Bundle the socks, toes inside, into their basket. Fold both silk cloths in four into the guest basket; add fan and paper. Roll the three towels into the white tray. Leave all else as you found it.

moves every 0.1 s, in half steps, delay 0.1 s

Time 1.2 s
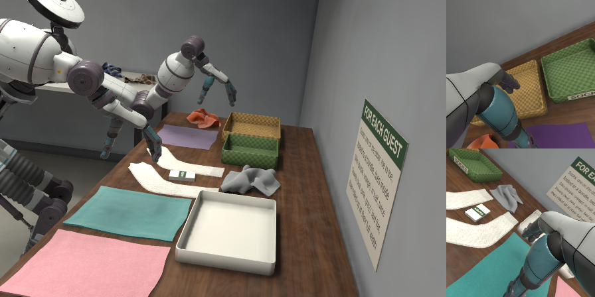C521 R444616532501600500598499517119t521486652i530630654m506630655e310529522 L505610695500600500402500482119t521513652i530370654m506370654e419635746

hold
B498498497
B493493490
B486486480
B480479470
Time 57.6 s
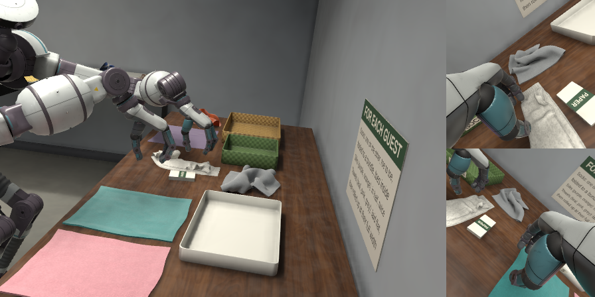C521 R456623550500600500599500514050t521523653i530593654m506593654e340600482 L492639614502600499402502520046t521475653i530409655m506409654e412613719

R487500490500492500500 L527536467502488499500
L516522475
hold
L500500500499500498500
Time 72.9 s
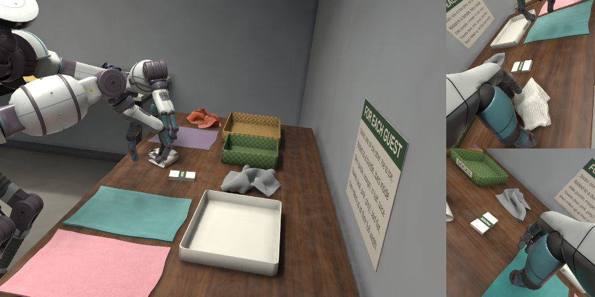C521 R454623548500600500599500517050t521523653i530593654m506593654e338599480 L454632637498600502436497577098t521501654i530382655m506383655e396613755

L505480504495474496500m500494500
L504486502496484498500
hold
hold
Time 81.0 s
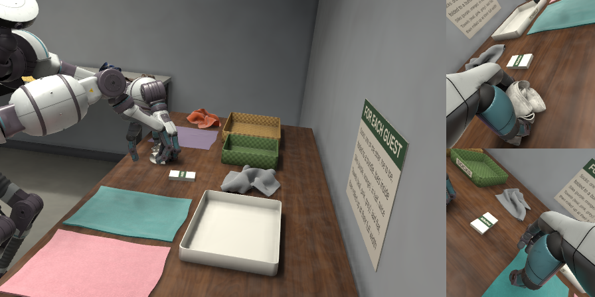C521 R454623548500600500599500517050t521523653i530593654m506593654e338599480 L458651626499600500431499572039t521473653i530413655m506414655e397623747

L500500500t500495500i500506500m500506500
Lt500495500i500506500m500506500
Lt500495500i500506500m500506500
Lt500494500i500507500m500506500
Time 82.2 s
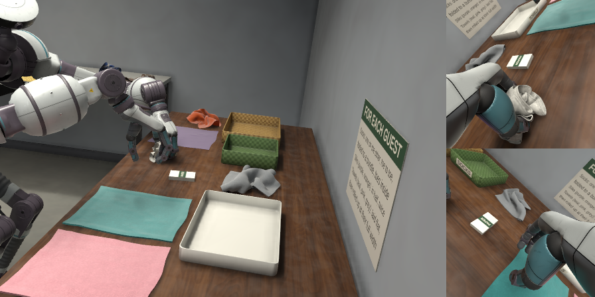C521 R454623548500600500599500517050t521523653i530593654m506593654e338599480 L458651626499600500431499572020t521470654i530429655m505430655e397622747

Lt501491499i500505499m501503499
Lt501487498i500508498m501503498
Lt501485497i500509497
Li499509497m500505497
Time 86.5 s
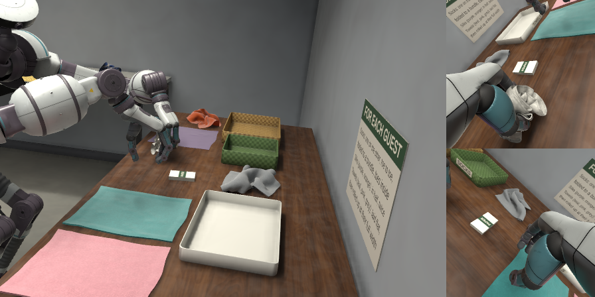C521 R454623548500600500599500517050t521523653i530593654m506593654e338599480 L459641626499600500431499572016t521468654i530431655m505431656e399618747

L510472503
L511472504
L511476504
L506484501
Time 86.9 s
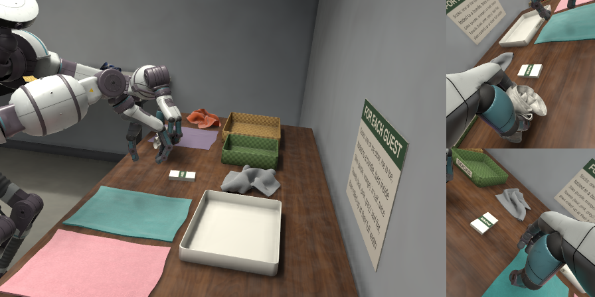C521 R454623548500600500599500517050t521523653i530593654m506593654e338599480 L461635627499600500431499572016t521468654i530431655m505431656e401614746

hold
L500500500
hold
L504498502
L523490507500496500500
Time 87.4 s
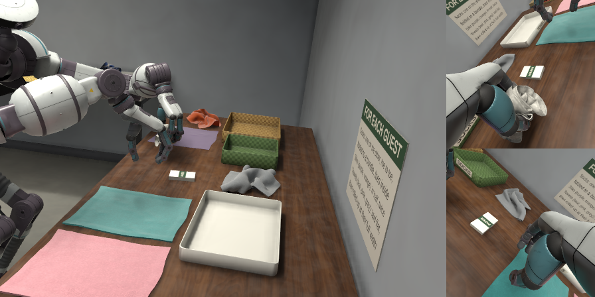C521 R454623548500600500599500517050t521523653i530593654m506593654e338599480 L462634627499600500431499572016t521468654i530431655m505431656e401614746

L543480513500494500500
L555476516500492500500
L555476516499492498500
L555476516499492498500
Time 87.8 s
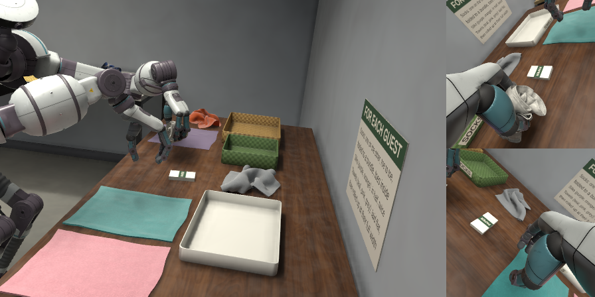C521 R454623548500600500599500517050t521523653i530593654m506593654e338599480 L471630630499600500428499569016t521468654i530431655m505431656e403612744

L556476517499492498500e511478491
L561482521502490499500
L565492523502490499500
L568498523500490500500
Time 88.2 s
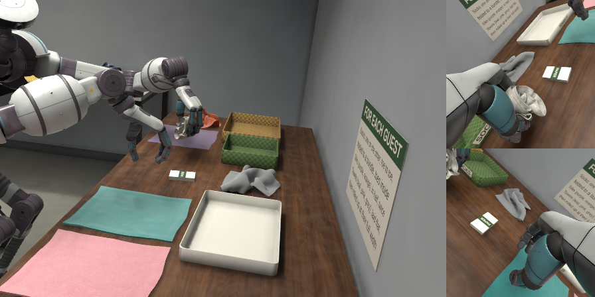C521 R454623548500600500599500517050t521523653i530593654m506593654e338599480 L481626633499600500424500565016t520468654i530431655m505431656e405608742

L568500523499492498500
L570498522499490498500
L568498523500490497500
L568498523502490499500
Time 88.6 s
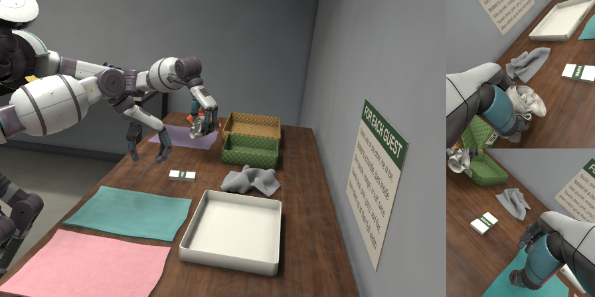C521 R454623549500600500599500517050t521523653i530593654m506593654e338599480 L497626638499600499420500560016t520468654i530431655m505431656e408606736

L568498523502492499500e513480477
L570498522500490497500
L568498523500490497500
L567498522500490497500
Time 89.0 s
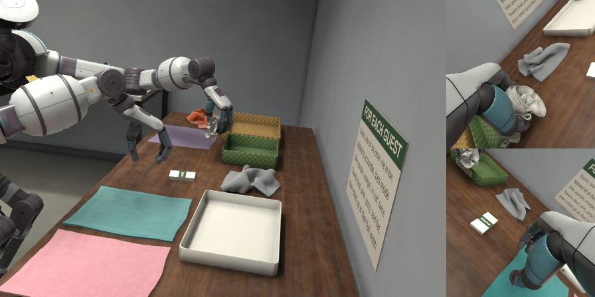C521 R454623548500600500599500517050t521523653i530593654m506593654e338599480 L511625643499600500416499555016t519468654i530431655m505431656e411603731

L568498523500490497500
L565506519
L561510517500496497500
L555512513502496499500
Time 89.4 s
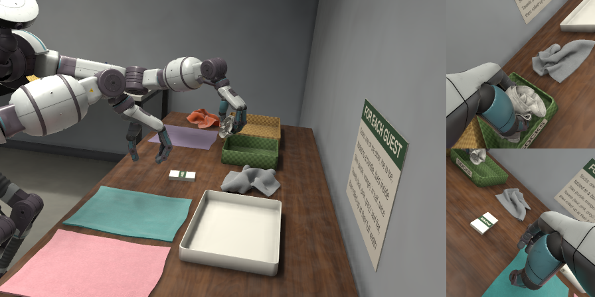C521 R454623548500600500599500517050t521523653i530593654m506593654e338599480 L524626647499600500414500550016t519467654i530431655m505431656e414600723

L554514514502494499500
L555514513
L553516513500496497500
L540518510
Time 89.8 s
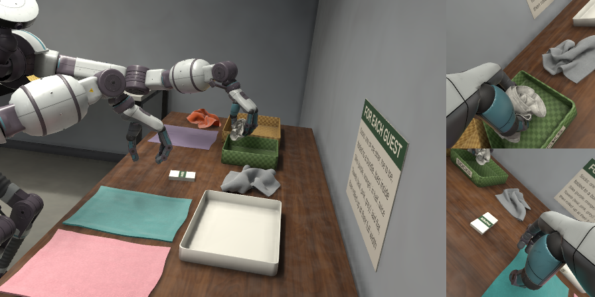C521 R454623548500600500599500517050t521523653i530593654m506593654e338599480 L536629650499600500412499548016t519467654i530431655m505431656e416597713

L526526505
L518528501
L516530501
L517528502
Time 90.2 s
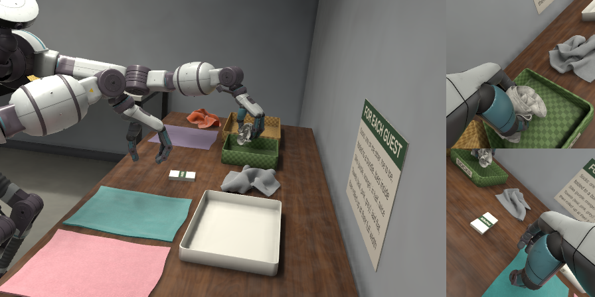C521 R454623548500600500599500517050t521523653i530593654m506593654e338599480 L541633651499600500412500548016t519467654i530431655m505431656e417597709

L516528501e502498483
L510524500
L504522502
L500522500
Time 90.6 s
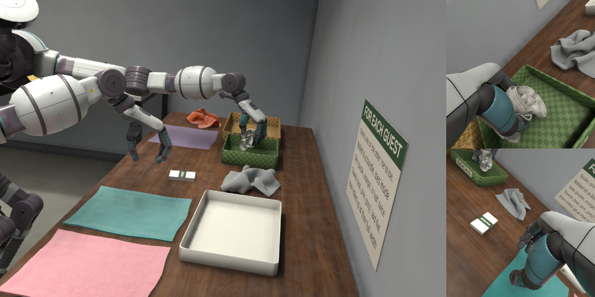C521 R454623548500600500599500517050t521523653i530593654m506593654e338599480 L544639651500600500412500547016t519467654i530431655m505431656e417598706

L500520500
L500520500
L500518500
L500516500
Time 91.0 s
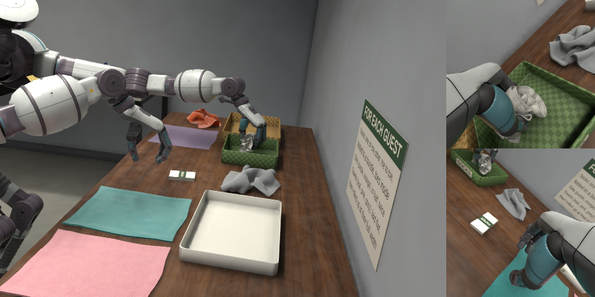C521 R454623548500600500599500517050t521523653i530593654m506593654e338599480 L544643651500600500412500547016t519467654i530431655m505431656e417600706

L500514500
L500512500
L500512500
L500512500
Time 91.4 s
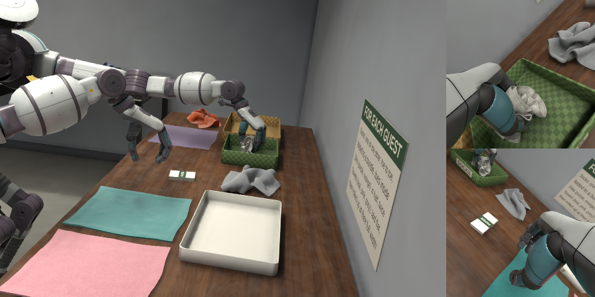C521 R454623548500600500599500517050t521523653i530593654m506593654e338599480 L544646651500600500412500547016t519467654i530431655m505431656e417602705

L500512500
L500510500
L500510500
hold
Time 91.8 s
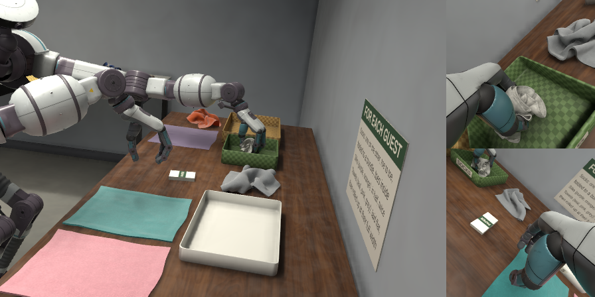C521 R454623548500600500599500517050t521523653i530593654m506593654e338599480 L544648651500600500412500547016t519467654i530431655m505431656e417603705

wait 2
Li500507498
Lt503494499i500496500m500495499
Lt503511500i500476501m500478500
Lt503522500i500464500m500464499
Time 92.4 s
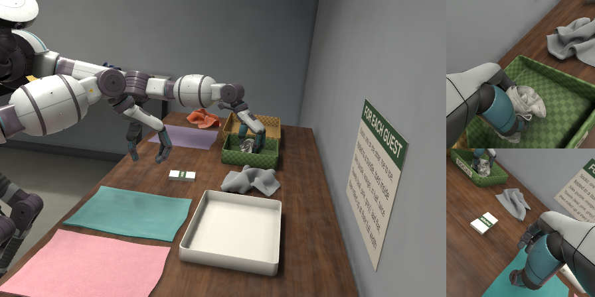C521 R454623548500600500599500517050t521523653i530593654m506593654e338599480 L544649651500600500412500547019t519467654i530428655m505428656e417603705

Lt502525499i500469499m501469499
Li500481498m501480498
Lt500507499m500493499
Lt500501500i500498500
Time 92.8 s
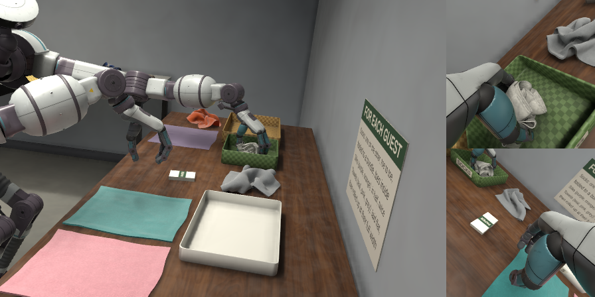C521 R454623548500600500599500517050t521523653i530593654m506593654e338599480 L544649651500600500412500547076t522491654i530395655m506394655e417603705

hold
hold
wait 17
L500490500
L500480500
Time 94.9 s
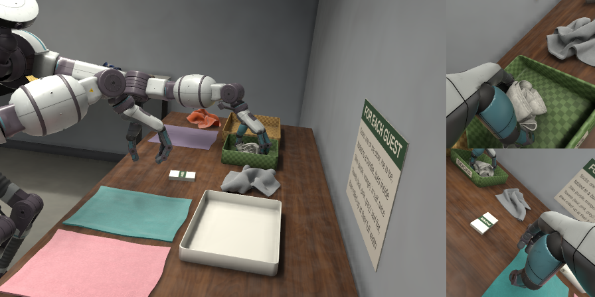C521 R454623548500600500599500517050t521523653i530593654m506593654e338599480 L544649651500600500412500547079t522492653i530392655m506392655e417603705

L501472502
L500474500
L500476500
L500478500
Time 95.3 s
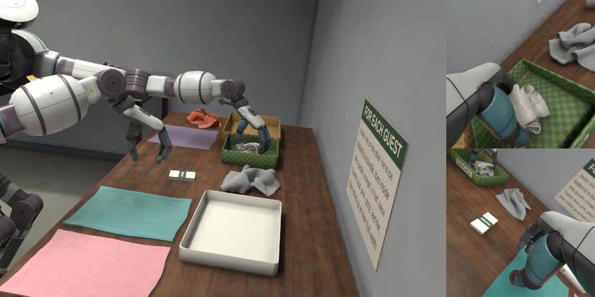C521 R454623548500600500599500517050t521523653i530593654m506593654e338599480 L544643651500600500412500547079t522492653i530392655m506392655e417600705

L500476500
L500474500
L497468502
L495464506
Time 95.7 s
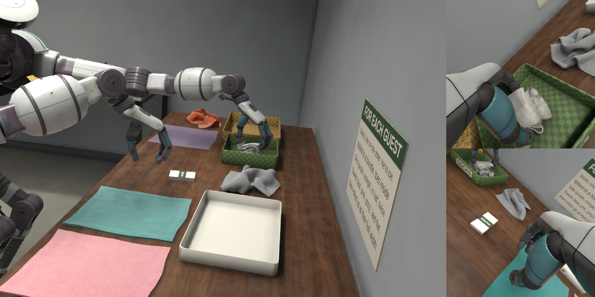C521 R454623548500600500599500517050t521523653i530593654m506593654e338599480 L544638651500600500412500547079t522492653i530392655m506392655e417598706

L493460508
L492460509e502476519
L493460508e499478516
L492462509e499484516
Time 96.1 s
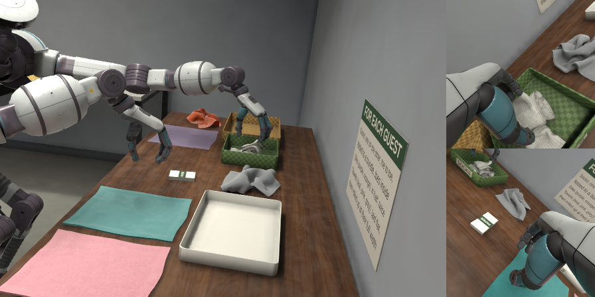C521 R454623549500600500599500517050t521523653i530593654m506593654e338599480 L542630653500600500412500547079t522492653i530392655m506392655e417594710

L483470521
L474478535
L470480543
L470480543
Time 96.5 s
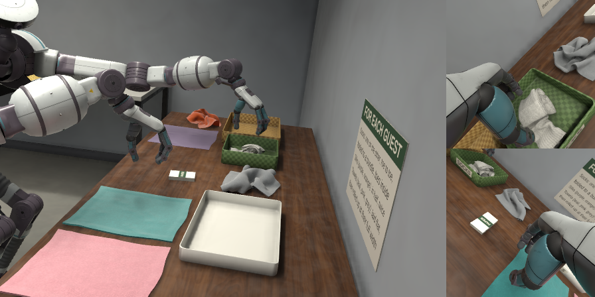C521 R454623548500600500599500517050t521523653i530593654m506593654e338599480 L538624659501600500412500547079t522492653i530392655m506392655e415595719

L469478542
L471482537
L481488525
hold
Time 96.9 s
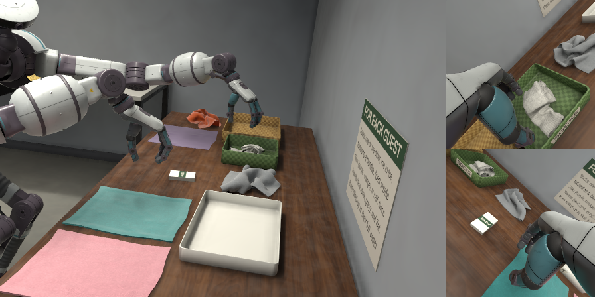C521 R454623549500600500599500517050t521523653i530593654m506593654e338599480 L532621666501600500412501547079t522492653i530392655m506392655e412596728

hold
hold
hold
hold
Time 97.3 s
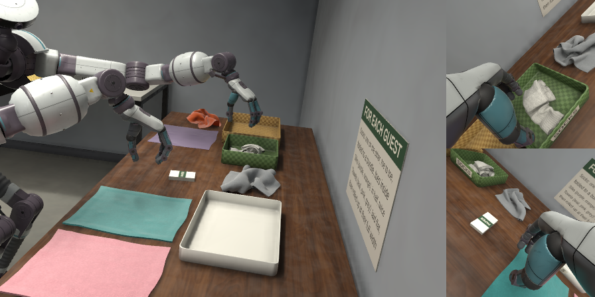C521 R454623548500600500599500517050t521523653i530593654m506593654e338599480 L532621666500600500412500547079t522492653i530392655m506392655e412596728

L499504498498514501500t500497500i500502500m500504500
L498510494498528501500t500493500i500506500m500507500
L498514491498534504500t500490500i500509500m500510500
L498514491498534504500t500489500i500511500m500511500
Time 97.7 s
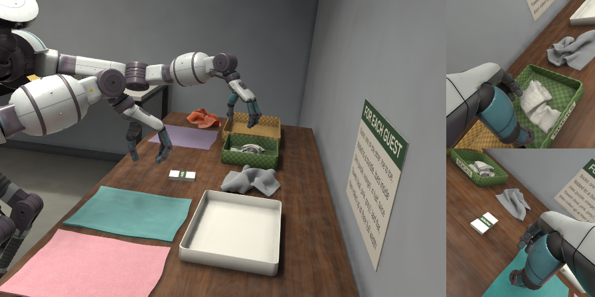C521 R454623549500600500599500517050t521523653i530593654m506593654e338599480 L532622665499600499420499560068t522486654i530398655m506399655e413597726

L498510491497534502500t500490500i500511500m500511500
R500500500 L497512492498532501500t500491500i500511500m500511500
L497512492500532503500t499491500i500506500m500505500
L498514491500534503500t499498500i500506500m500505500
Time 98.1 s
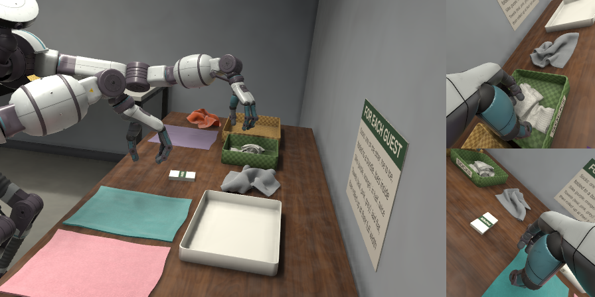C521 R454623549500600500599500517050t521523653i530593654m506593654e338599480 L531625664497600499436499577043t522475654i530411655m506411655e415595719

L498512491498534504500t500497500
L498512491498532504500t500498499i500504499
L498510491500532503500t501490498i500507498m500504499
L498512491500532503500t500498500i500500499m501500500
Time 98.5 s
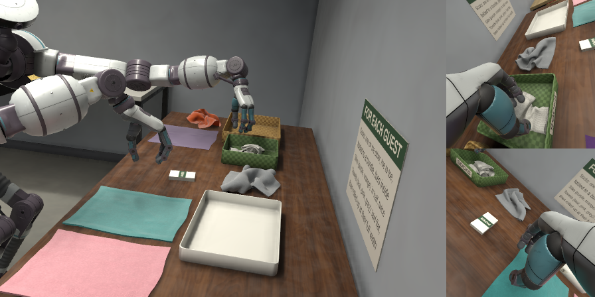C521 R454623549500600500599500517050t521523653i530593654m506593654e338599480 L531627662494600498457499590035t522470653i530416654m506414654e418590707

L496508491500528503500i500498501m500499500
L494506495501518502500i500496501m500498500
L496502498
hold
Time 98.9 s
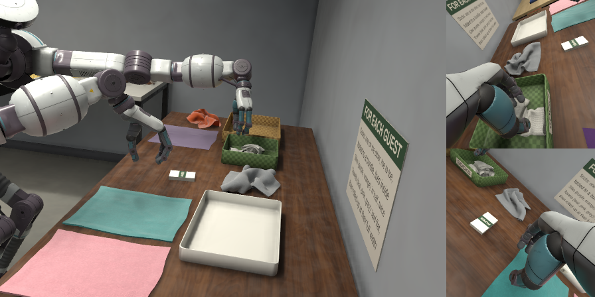C521 R454623548500600500599500517050t521523653i530593654m506593654e338599480 L530629661493600498470499595036t521470653i530414655m506413654e419581694

hold
hold
hold
hold
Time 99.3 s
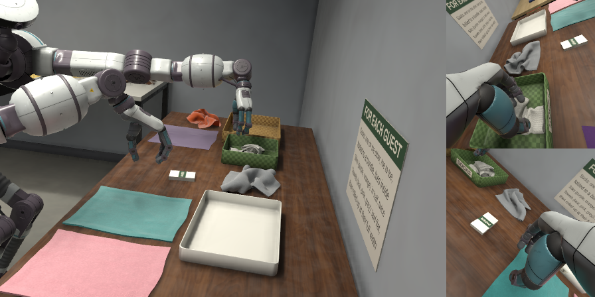C521 R454623548500600500599500517050t521523653i530593654m506593654e338599480 L530629661493600499469499595036t521470653i530414654m506413654e419580693

L499498498
hold
L500500500
hold
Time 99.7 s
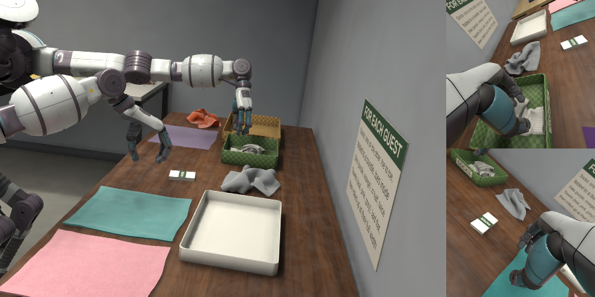C521 R454623549500600500599500517050t521523653i530593654m506593654e338599480 L530629661493600499469499595036t521470653i530414654m506413654e419581694

hold
hold
L499500498
L498500497 B501501500
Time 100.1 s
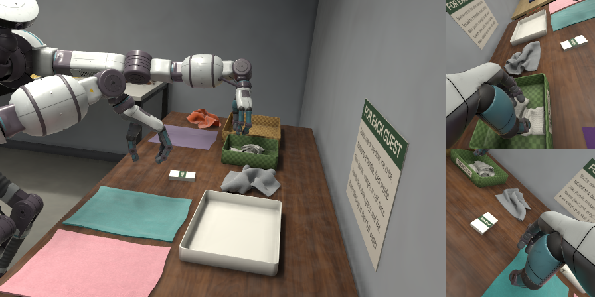C521 R454623548500600500599500517050t521523653i530593654m506593654e338599480 L530628660493600499469499595036t521470653i530414654m506413654e419581694

L496502498 B503502500
L493502498 B504503500
L492504496 B505504500
L488502494 B505504500
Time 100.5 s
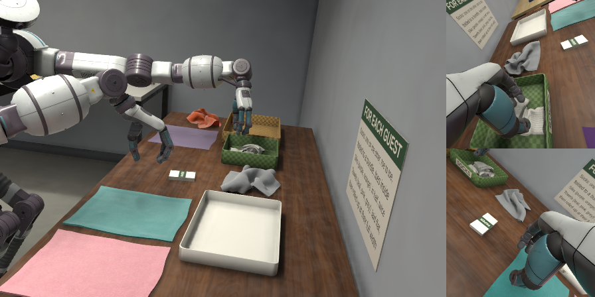C521 R455623549500600500599500517050t521523653i530593654m506593654e339599481 L530629660493600499469498595036t521470653i530414654m506413654e420585699

L486500491 B506505500
L484498489 B507506500
L483500491e494520535 B508507500
L481502489 B509507500
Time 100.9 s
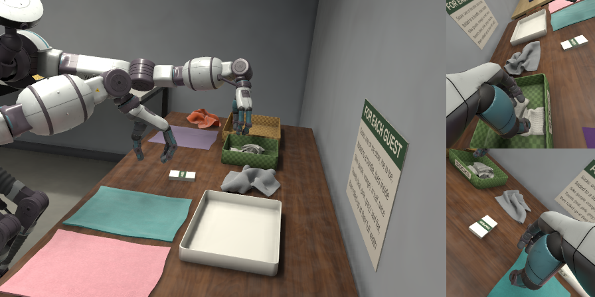C521 R459623551500600500599500517050t521523653i530593654m506593654e342599483 L530628660494600500469498595036t521470653i530414654m506413654e422592710

L479502489 B510507500
L476500485 B510508500
L476500485 B511509500
L475500484 B511509500
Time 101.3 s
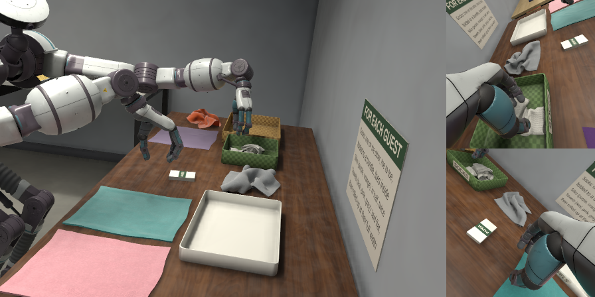C521 R463623554500600500599500517050t521523653i530593654m506593654e347599485 L530628660494600500469498595036t521470653i530414654m506413654e425597719

L473502485 B512510500
L473500485 B513510500
L471500482 B514511500
L472502483 B514511500
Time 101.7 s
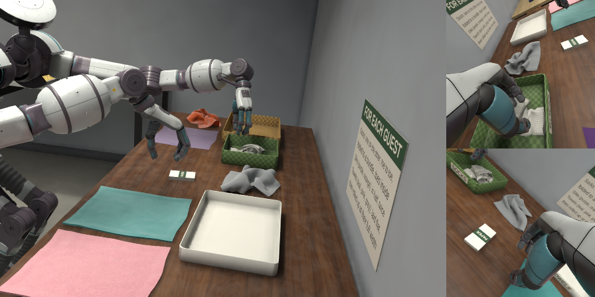C521 R468623557500600500599500517050t521523653i530593654m506593654e351599488 L530628660494600499469499595036t521470653i530414654m506413654e428600725

L471502482 B513511500
L469500483 B514511500
L468500482 B514511500
L470498480 B514511500
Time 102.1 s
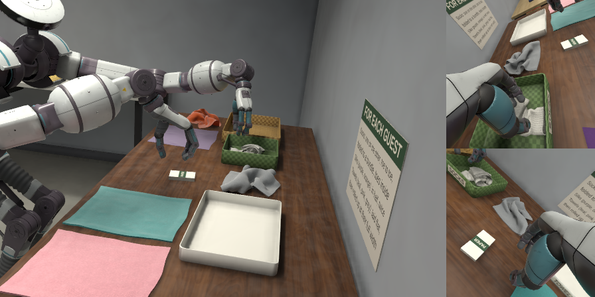C521 R475623561500600500599500517050t521523653i530593654m506593654e359599492 L530628660494600499469499595036t521470653i530414654m506413654e434605735

L470502480 B514511500
L470500480 B514511500
L471498482e493506518 B514511500
L471500482 B514511500
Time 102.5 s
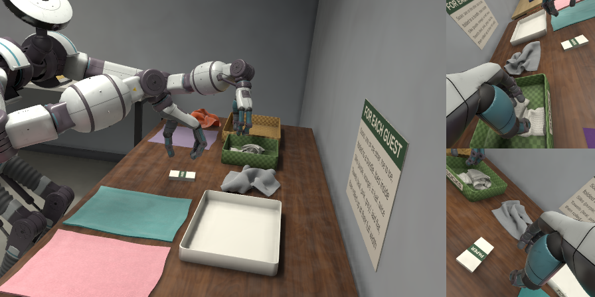C521 R481623564500600500599500517050t521523653i530593654m506593654e365599496 L530629660494600499469499595036t521470653i530414654m506413654e439608742

L471500485 B514511501
L471500482 B513511501
L472500483 B513511500
L472500483 B512510500
